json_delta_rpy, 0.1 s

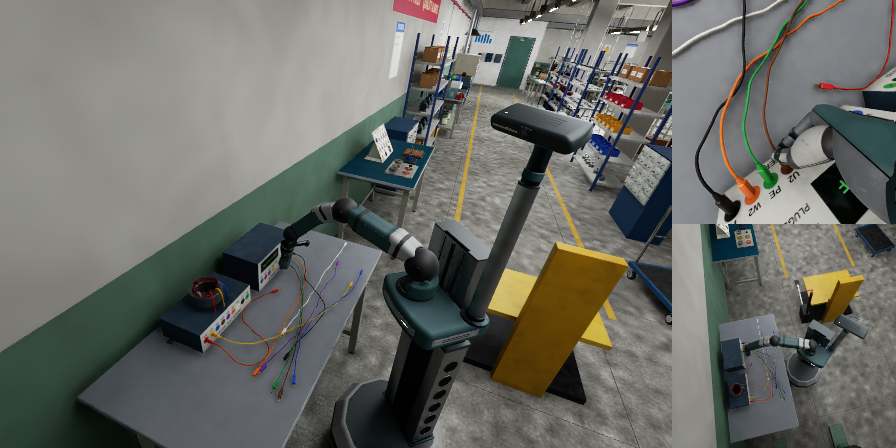R 392 -587 57, -16 -72 -68, 46 55 -69, 0, tips 18 44 124, 17 53 126, 7 43 73. Base. Camera 698 741 1108, -33 -79 -51, -94 34 8

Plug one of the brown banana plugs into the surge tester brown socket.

{"arm": {"position": {"x": 0.5, "y": 0.5, "z": -1.2}, "thumb": {"thumb_x": 0.3, "thumb_y": 2.0, "thumb_z": -1.2}, "index": {"index_x": 0.3, "index_y": -2.7, "index_z": -1.4}}}
